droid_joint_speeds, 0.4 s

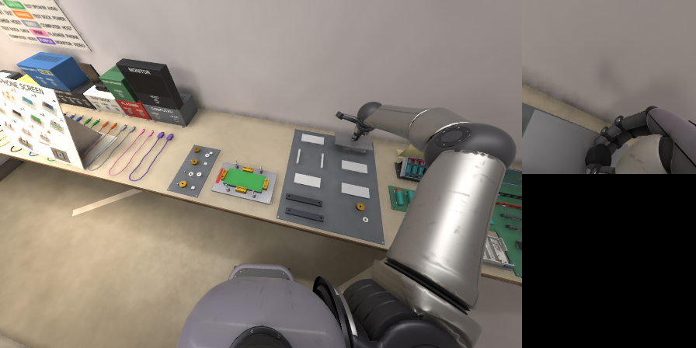R joints 115 33 22 64 96 38 -105, 643 -364 76, 0 0 -100, 74 -67 0, 18, tips 13 24 104, 22 54 106, 5 55 105, -8 34 49. Torso joints 764. Base. Head 2 58. Camera 121 0 598, 53 2 -85, 4 -100 0

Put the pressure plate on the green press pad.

[0.34, -0.29, -0.07, 0.78, -0.33, 0.16, 0.90, 0.97, 0.000, 0.000, 0.000, 0.000, 0.000, 0.000, 0.000, 0.000, 0.000, 0.000, 0.003, -0.004, 0.000, 0.000, 0.000, 0.000, 0.00, 0.00]
